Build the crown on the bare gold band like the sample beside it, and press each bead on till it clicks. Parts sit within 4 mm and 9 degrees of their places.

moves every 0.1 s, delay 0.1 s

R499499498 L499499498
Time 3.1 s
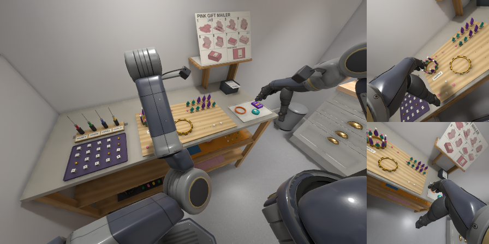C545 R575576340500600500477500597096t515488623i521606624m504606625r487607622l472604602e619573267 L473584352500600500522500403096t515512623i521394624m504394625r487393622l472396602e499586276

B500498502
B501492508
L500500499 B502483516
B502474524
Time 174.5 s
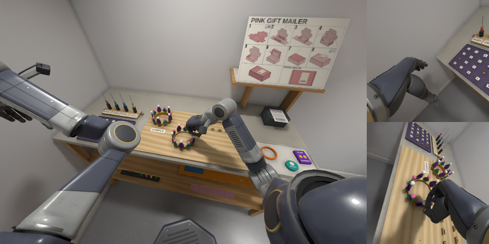C545 R511629351503600498419503559000t517539606i519551607m507543569r490541562l478540556e573624294 L370583331500600499589500455096t515512623i521394624m504394625r487393622l472396602e452578304

hold
hold
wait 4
R499501498
R499504498
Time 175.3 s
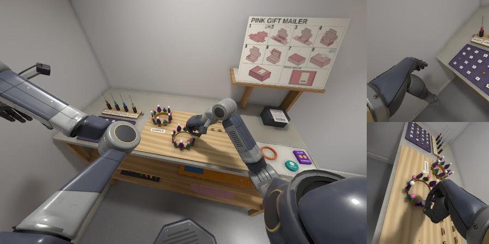C545 R511629351503600498419503559000t517539606i519551607m507543569r490541562l478540556e573624294 L370583331500600499589500454096t515512623i521394624m504394625r487393622l472396602e452578304

R499508499
R499512500
R500513499
R501516499499500499500
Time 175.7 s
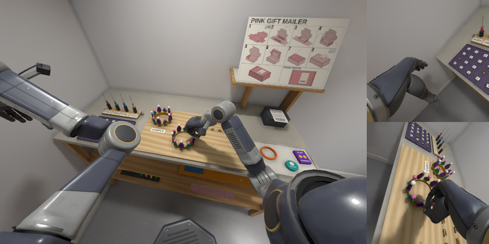C545 R510631352502600499419502559000t517539604i519551606m507543569r490541562l478540556e572625293 L370583331500600500589500454096t515512623i521394624m504394625r487393622l472396602e452578305

hold
R501513499
R501504499e503499501
R502495499498498499500
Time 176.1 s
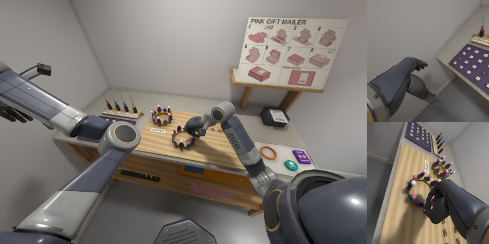C545 R510632352503600499420503559000t517539603i520551605m507543569r490541562l478540556e572625293 L370583331500600500589500454096t515512623i521394624m504394625r487393622l472396602e452579305

R502494501499492500500
R501496502500483501500
R501499504500473500500
R501501506500466500500
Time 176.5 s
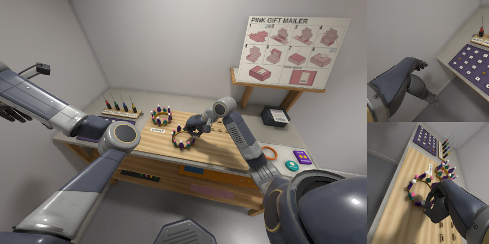C545 R511630352503600498410504543000t517539606i519551607m507543569r490541562l478540556e574622295 L370583331500600499589500455096t515512623i521394624m504394625r487393622l472396602e452578304

R501503509500462500500
R501504509500461500500
R500503509501462501500
R500503508501464501500
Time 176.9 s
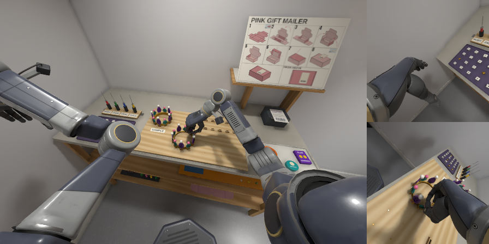C545 R511632356504600500401504488000t517539606i519551608m507543569r490541562l478540556e573614305 L370583331500600499589500454096t515512623i521394624m504394625r487393622l472396602e452578304

R501503505500471500500
R501503503500479500500
R500502502501489500500
hold
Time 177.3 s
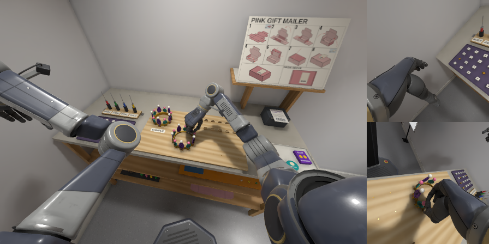C545 R511633359503600501413503451000t517539606i519551608m507543569r490541562l478540556e569606313 L370583331500600499589500454096t515512623i521394624m504394625r487393622l472396602e452578304

hold
hold
R500502499e502498501
R501505499
R501508499
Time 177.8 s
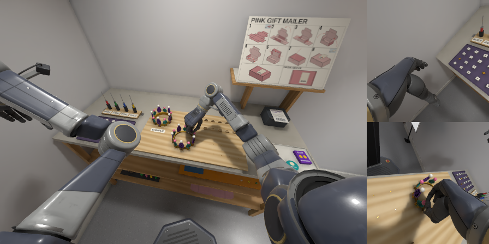C545 R511634359503600502413503450000t517539606i519551608m507543569r490541562l478540556e569605314 L370583331500600499589500454096t515512623i521394624m504394625r487393622l472396602e452578304

R500512498
R499514498
R500516499
R501516500499500499500
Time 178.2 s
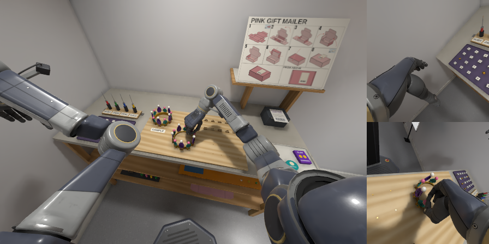C545 R511636360502600502413503451000t517539604i520550606m507543569r490541562l478540556e569606314 L370583331500600500589500455096t515512623i521394624m504394625r487393622l472396602e452578305

R501513500
R502504499
R502494501
R497484508500501500500
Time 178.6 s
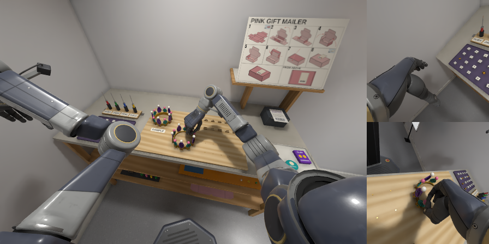C545 R511636360503600502413504451000t517539604i520550605m507543569r490541562l478540556e569606314 L370583331500600499589500454096t515512623i521394624m504394625r487393622l472396602e452578305

R492476515
R490482516500501500500
R491494514500502500500
R495500508
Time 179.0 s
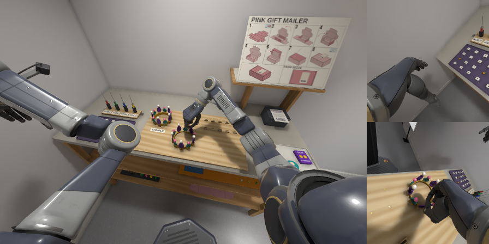C545 R509628365503600501413503452000t517539606i519551607m507543569r490541562l478540556e565599318 L370582331500600499589500455096t515512623i521394624m504394625r487393622l472396602e452578304

R499500502
hold
hold
R501501499
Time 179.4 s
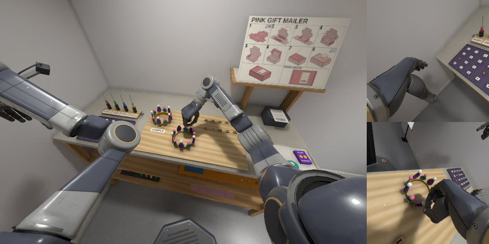C545 R507629367503600501412503453000t517539606i519551607m507543569r490541562l478540556e564598319 L370583331500600499589500454096t515512623i521394624m504394625r487393622l472396602e452578304

R501504499
R500509499
R500512499
R500513498501499500500
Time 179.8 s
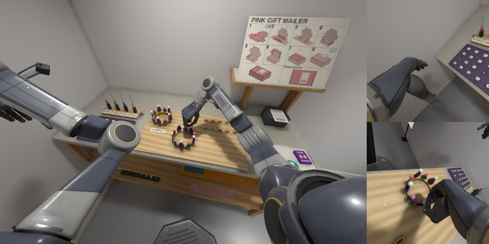C545 R508630367503600501412503453000t517539605i519551607m507543569r490541562l478540556e564599319 L370583331500600499589500454096t515512623i521394624m504394625r487393622l472396602e452578304

R500516498
R501516500
R502513500
R503504501e502497501
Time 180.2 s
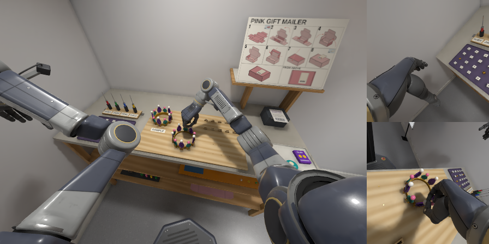C545 R507632368502600503412503452000t517539603i520551605m507543569r490541562l478540556e563600320 L370583331500600500589500454096t515512623i521394624m504394625r487393622l472396602e452578306

R503495501499502499500
R501494501499508500500
R499494499500515501500
R498495499500524500500
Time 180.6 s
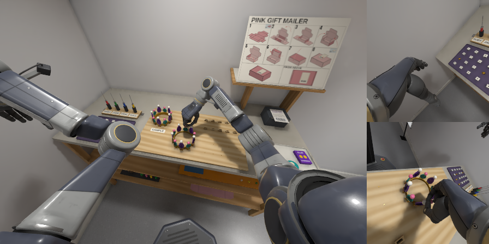C545 R508630368504600501410504457000t517539606i519551607m507543569r490541562l478540556e565599319 L370583331500600499589500454096t515512623i521394624m504394625r487393622l472396602e452578304

R496497501501532500500
R495499502501535500500
R495499503500536501500
R495499503500537501500e507514487
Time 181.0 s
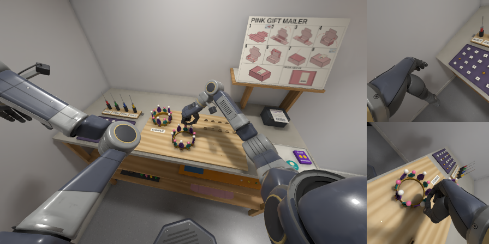C545 R506629369504600500400504499000t517539606i519551608m507543569r490541562l478540556e569606313 L370583331500600500589500454096t515512623i521394624m504394625r487393622l472396602e452578304

R496499502500537500500
R496500501500537500500
R495501502500537500500
R495501502500537500500
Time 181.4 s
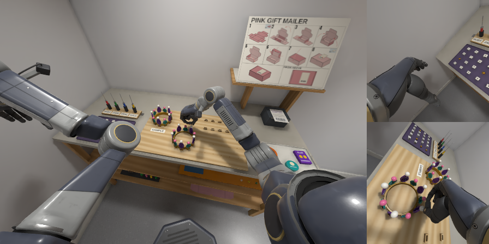C545 R504629370503600498415504552000t517539606i519551608m507543569r490541562l478540556e571612308 L370583331500600499589500454096t515512623i521394624m504394625r487393622l472396602e452578304

R495502502500536500500
R495504502500535500500
R496505502501532500500e487502503
R497507502501525500500
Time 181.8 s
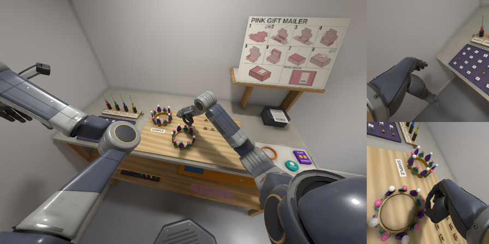C545 R502630372502600497454504589000t517539606i519551608m507543569r490541562l478540556e566616306 L370583331500600499589500455096t515512623i521394624m504394625r487393622l472396602e452578304

R498508501500517500500
R499505499500508500500
R500501499500502500500
hold
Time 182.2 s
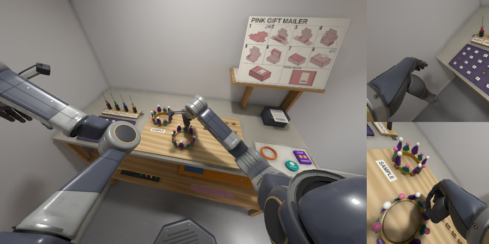C545 R501633372501600497480503598000t517539606i519551608m507543569r490541562l478540556e563617307 L370583331500600499589500454096t515512623i521394624m504394625r487393622l472396602e452578304

hold
R501501499
R502504498
R501509498
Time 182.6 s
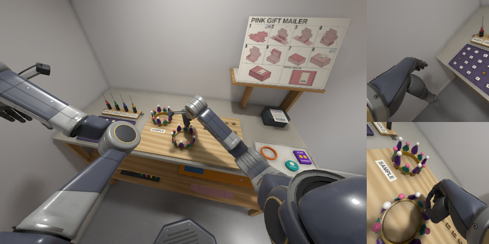C545 R501633373501600497480503598000t517539606i519551608m507543569r490541562l478540556e563617307 L370583331500600499589500454096t515512623i521394624m504394625r487393622l472396602e452578304

R500512498
R500513498
R501516498
R501516498
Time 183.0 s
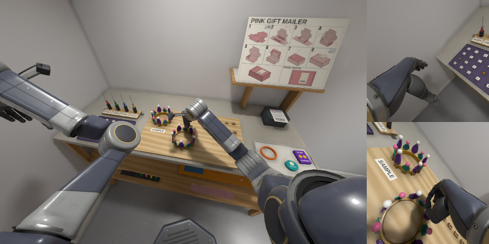C545 R501636373500600498480502598000t517539604i520551606m507543569r490541562l478540556e563619306 L370583331500600500589500455096t515512623i521394624m504394625r487393622l472396602e452578305

R501513498
R501504499
R499494499
R493484498499501499500
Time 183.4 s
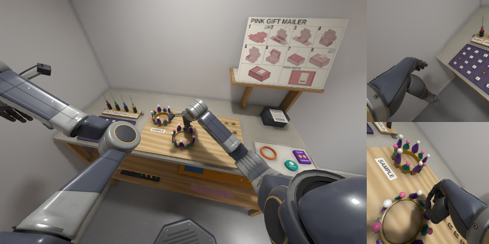C545 R501636373500600497480503598000t517539604i520550606m507543569r490541562l478540556e563619306 L370583331500600499589500454096t515512623i521394624m504394625r487393622l472396602e452579305

R486478496
R480483494500502500500e489487514
R478492494
R486498497
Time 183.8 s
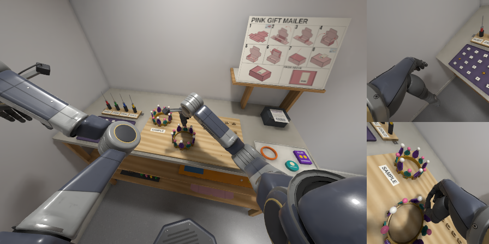C545 R496629371501600496482504598000t517539606i519551608m507543569r490541562l478540556e559614310 L370583331500600499589500455096t515512623i521394624m504394625r487393622l472396602e452578304

hold
hold
hold
R500499498
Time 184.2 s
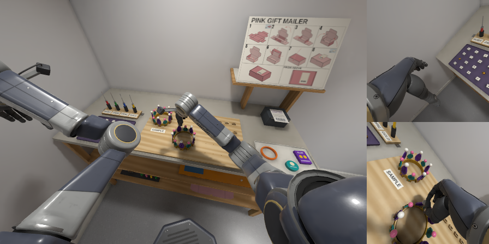C545 R492629371501600496482504598000t517539606i519551608m507543569r490541562l478540556e557613311 L370583331500600499589500454096t515512623i521394624m504394625r487393622l472396602e452578304

hold
R500501499
R500503500
R501506500
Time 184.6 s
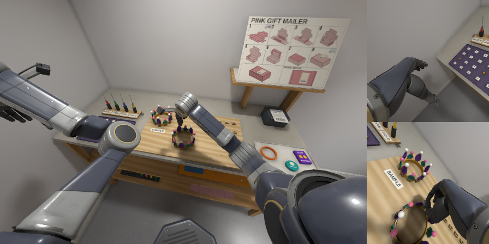C545 R492629371501600496482504598000t517539606i519551608m507543569r490541562l478540556e557613311 L370583331500600499589500454096t515512623i521394624m504394625r487393622l472396602e452578304

R501510499
R501511498
R501515497500500500500
R501516498
